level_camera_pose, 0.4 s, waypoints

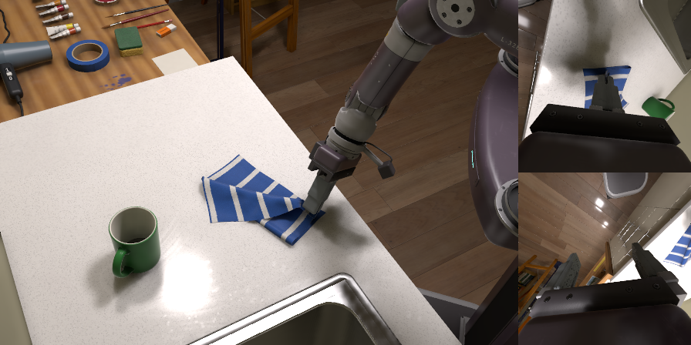R 323 578 986, 0 100 0, -29 0 -96, 94. L 142 821 634, -34 87 -37, -59 -50 -63, 2. Camera 857, 4 76 65, 100 -5 0
R581645497500600500471500404094 L536705408466587463441450437002

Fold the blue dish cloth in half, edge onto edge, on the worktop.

L536708408467587463443450435017
